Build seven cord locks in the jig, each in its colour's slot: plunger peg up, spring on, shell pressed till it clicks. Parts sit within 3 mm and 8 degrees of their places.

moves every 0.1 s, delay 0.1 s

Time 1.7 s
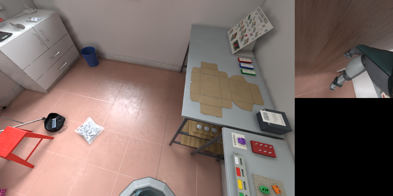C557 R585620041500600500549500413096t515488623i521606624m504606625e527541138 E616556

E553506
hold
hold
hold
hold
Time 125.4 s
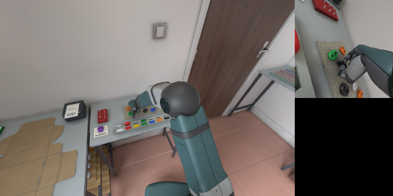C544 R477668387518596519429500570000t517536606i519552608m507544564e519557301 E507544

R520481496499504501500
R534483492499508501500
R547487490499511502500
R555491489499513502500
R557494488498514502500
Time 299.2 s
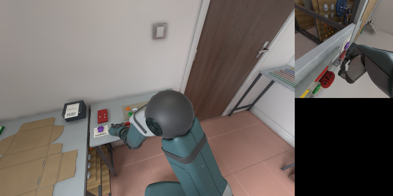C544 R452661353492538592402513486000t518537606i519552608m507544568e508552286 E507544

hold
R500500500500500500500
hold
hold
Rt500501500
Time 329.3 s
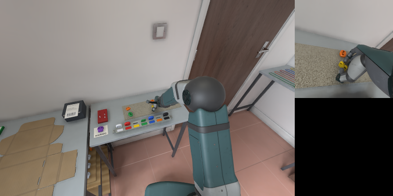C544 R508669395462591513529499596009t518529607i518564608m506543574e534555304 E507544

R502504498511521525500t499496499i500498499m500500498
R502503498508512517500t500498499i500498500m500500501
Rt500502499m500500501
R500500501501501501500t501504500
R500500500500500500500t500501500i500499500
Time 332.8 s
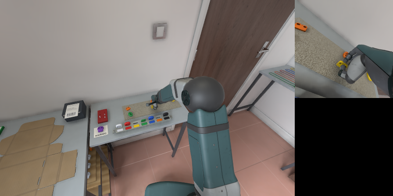C544 R508666393497600499483500599000t518536606i519553608m507545564e532554302 E507544

R466487460501496504500
R461492455502496505500
R459497454502495506500
R459501455501495506500
R462504458500495506500
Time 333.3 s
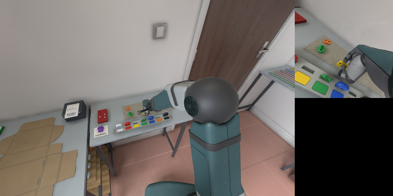C544 R491660374489599503477495597000t518536606i519553608m507545563e529546289 E507544

R472506470500496504500
R483508483500497502500
R492510492
R496510496
R498506499500500501500
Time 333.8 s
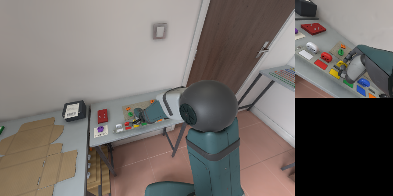C544 R479664360483598502471493595000t518536606i519553608m507545563e525545286 E507544

hold
hold
hold
R501501501
R502502501500501500500
R501504501
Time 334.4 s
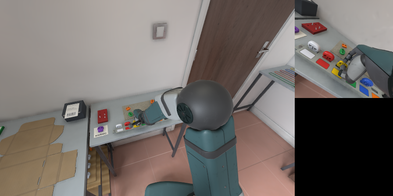C544 R479666360482598502471492595000t518536606i519553608m507545563e525546286 E507544

R500505500
R499505500500500500500
R499505500
hold
hold
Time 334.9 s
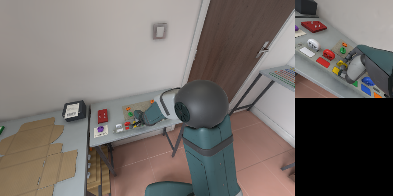C544 R479668360482598502472493596000t518536606i519553608m507545563e524547288 E507544

R500500500
hold
Rt501504499i501496498
Rt500501499i500499499
Rt500499500i500501500
Rt500496501i499503500
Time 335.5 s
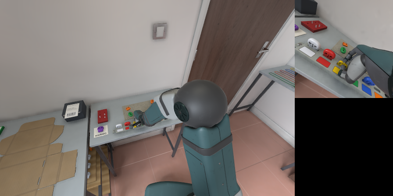C544 R479668360482598502472492596000t518535606i519553608m507545563e524547288 E507544

R500499500t500495501i499505500
R500490500t500495501
R497482501500499499500t500499499i500506500m500499504
R486481504501492495500t500502499i500504500m500499507
R471486508503483490500m500498507
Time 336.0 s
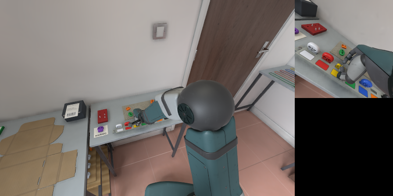C544 R478663361483598502470493595006t518531607i518559608m507544565e525545286 E507544

R453491514505474485500m500500506
R441494517508468483500m499500504
R435497518511466483500m499501503
R434500517513466484500
R434504517515467486500
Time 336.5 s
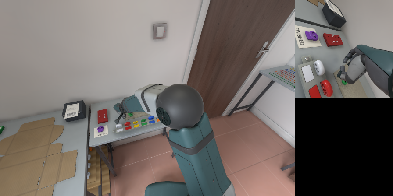C544 R449660370510598517421497562004t518533606i518561608m506543573e511554292 E507544

R436508516516470489500m500500501
R445513513514476492500
R459515510511483495500
R477511505507491498500
hold
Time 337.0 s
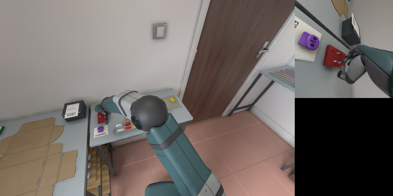C544 R425665377513590541404501528004t518533606i518561608m506543574e499566297 E507544

hold
hold
R497503500
R496505501
R497506501500500500500
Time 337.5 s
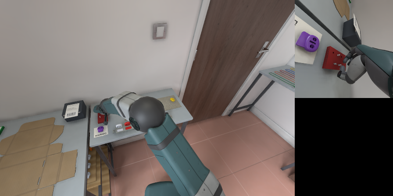C544 R423666378512590542404500527004t518533606i518561608m506543574e497568298 E507544

R499506500
hold
hold
hold
Rt500505500i500495500
hold
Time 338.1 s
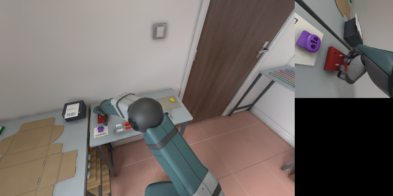C544 R423668378512590542404500527003t518533606i518561608m506543574e496569299 E507544

Ri500495500
Ri501495500
Ri501495499
Rt500496500i500497499
Rt500500499i500498498m500500499
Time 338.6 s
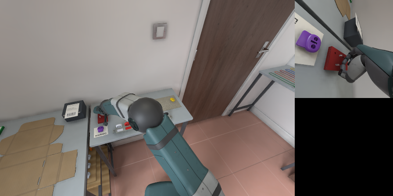C544 R423668378512590542404500527000t518537606i519553608m506543574e496569299 E507544

Rt500502499i500498499m500500497
R500498500t500503499
R500494500m500500497
R505486499i500497499m500500497
R513478496m500500497
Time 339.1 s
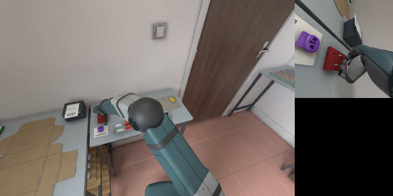C544 R423666378512590542404500527000t518537606i519553608m506543571e497569298 E507544

R526476491501501500500t500502499m500500497
R541479486502502501500t500503499
R552483483503503501500m500501498
R558488481503504500500
R560493481502505500500
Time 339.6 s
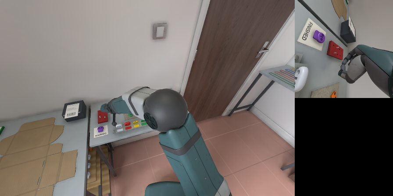C544 R442655371512588545405498530000t518537606i519552608m506544567e508555291 E507544

R560497481502505500500
R559500481502505499500
R557503482502506499500
R547506486502505500500
R532509492502504500500
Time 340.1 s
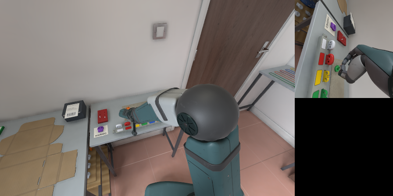C544 R472655361517586548408496539000t518537606i519552608m506544566e523543280 E507544

R518510497
R508509500t500502499
R503506500m500500501
R501503500
hold
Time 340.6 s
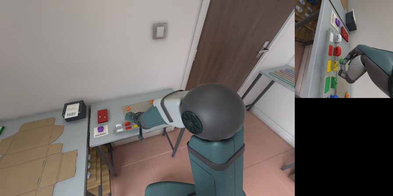C544 R478659359518585549409495541000t518537606i519552608m506544567e525543280 E507544

hold
R500501502
R501502503
R501502503
R500502502500500500500
R500503501
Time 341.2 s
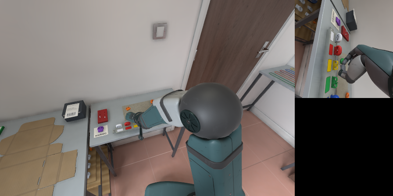C544 R478660360518585549409496542000t518537606i519552608m506544567e524543281 E507544

R500503500
R500503499
R500503499
hold
hold
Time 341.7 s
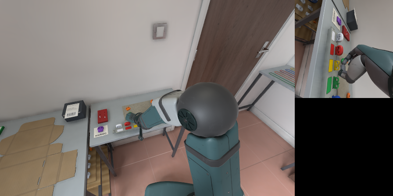C544 R478661360518585549409496542000t518537606i519552608m506544567e524544282 E507544

hold
R500500500499501500500t500501500i500499499
R500500500499501501500t500499500i500499500
Rt500498500i500502500
Rt500495501i499505500
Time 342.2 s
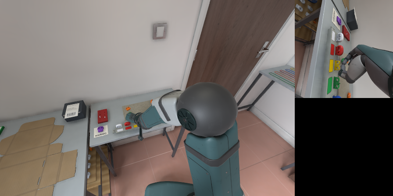C544 R478661360518586548410496542000t518537606i519552608m506544567e524544282 E507544

R501496500500499499500t499490500i498513500m500500502
R502492502t498481502i497520500m500499503
R510490509501502499500t498485501i497520500m500498504
R521490517502504499500t499490501m500499505
R532492527503507498500t499497499m500500504
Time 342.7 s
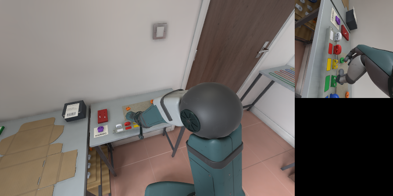C544 R481658363520585548410496544025t516519608i516574608m506543571e526543281 E507544

R541494534503508498500
R546497538503509497500
R548498539503509497500t501499499
R549500540503509497500
R550501540503509497500
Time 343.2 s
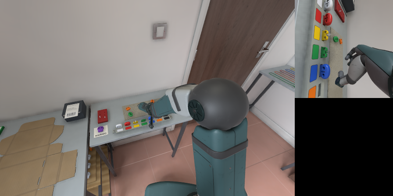C544 R500656379529582549417497555028t515517607i516578608m506543574e531544286 E507544

R549502540503508496500
R549503539503507496500
R550505540503507496500
R549507539503507496500
R548510538503506497500
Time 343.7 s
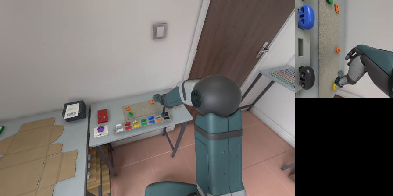C544 R526657400541578547425499566029t516517607i516578608m506543574e537550298 E507544

R545514536503506497500
R536518529503504497500
R526521521502503498500
R514514511
hold
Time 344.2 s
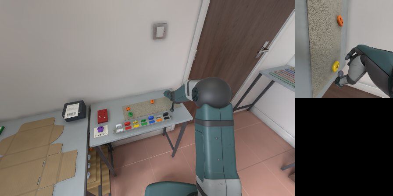C544 R546665416549574546432500573029t516517607i516578608m506543574e543561311 E507544

R501500500
hold
R500502500
R500509499
R500516499
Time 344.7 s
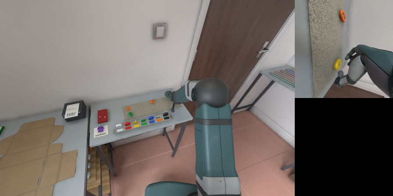C544 R547667417550573546432500573029t516517607i516578608m506543574e543563313 E507544

R500513500
hold
hold
Rt500505500i500496500
hold
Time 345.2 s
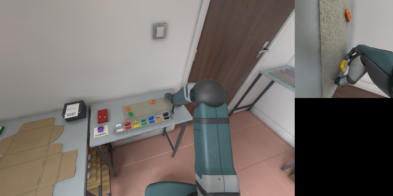C544 R547671417550573546432500573029t516517607i516578608m506543574e543565314 E507544

Ri501495500
Rt501503500i501495500
Ri501495500
Rt500498499i500499499
Rt499500499i500498498m500500498
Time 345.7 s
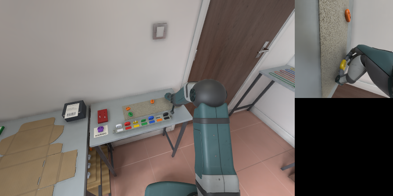C544 R547671417550573546432500573021t517521607i517572608m506543574e543565314 E507544

Rm500500497
R500499500t500503500m500500497
R500492500i500498500m500500497
R499486499499501502500i500497500m500500497
R493486496491509512500t500503499m500500497
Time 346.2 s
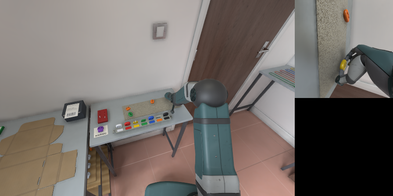C544 R547668417549574546433500574021t516521607i517571607m506543570e543563313 E507544

R486491493483518523500m500500497
R483494492482525528500
R483497491485530529500
R484498492489533530500
R484499492493535529500
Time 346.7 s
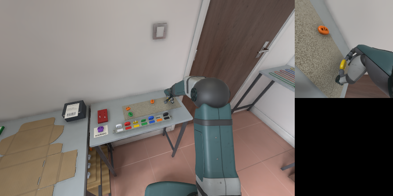C544 R539666412522597509467499594021t516522606i517571608m506543567e542561311 E507544

R485500492497535529500
R485501492501535529500
R485501491506534530500
R484502490509532531500
R482503490514529532500
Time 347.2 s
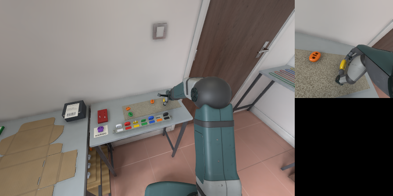C544 R528666407468593515537498593021t516522606i517571608m506543567e541558308 E507544

R482505490517524531500
R485509491515516524500
R490512494510509516500
R495509498506504508500
R498504499
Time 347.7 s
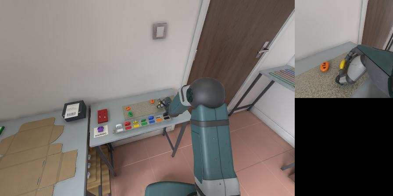C544 R521670404445570544561498579021t516522606i517571608m506543567e539560310 E507544

hold
hold
Rt500501500
Ri500499500
Rt500499500i500501500
Rt499497500i499503500
